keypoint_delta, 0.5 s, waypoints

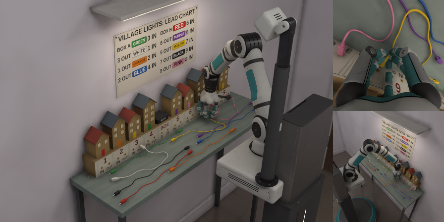R 232 1333 2257, -3 100 3, -87 -1 -49, 17, tips 0 -16 147, 15 -5 147, 9 13 147, -9 15 147, -16 -6 147. Base. Camera 2229, 1 50 86, 100 -1 0

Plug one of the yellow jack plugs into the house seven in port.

R495500505497500497504500502t500500500i500500500m500500500r496479491l509520491
